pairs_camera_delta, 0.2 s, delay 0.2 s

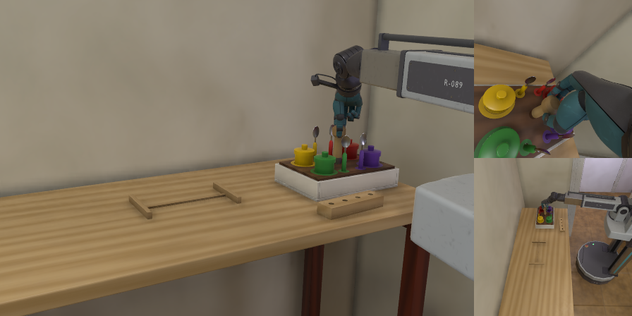R 287 -76 1479, -3 96 26, 21 -25 94, 30, tips 14 24 122, 24 70 123, 5 69 123, -8 28 65, -17 31 57. Base. Camera 464, 2 -97 -26

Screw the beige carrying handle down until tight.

position x=-1 y=+0 z=+0 rotation rx=-1.2 ry=+46.4 rz=+12.2 grip=-15 thumb thumb_x=+4 thumb_y=+28 thumb_z=-11 index index_x=-2 index_y=-16 index_z=-4 middle middle_x=+0 middle_y=-14 middle_z=-5 ring ring_x=-1 ring_y=+1 ring_z=-2 little little_x=+0 little_y=+1 little_z=+0 | base forward=+0 left=+0 turn_left=+0.0
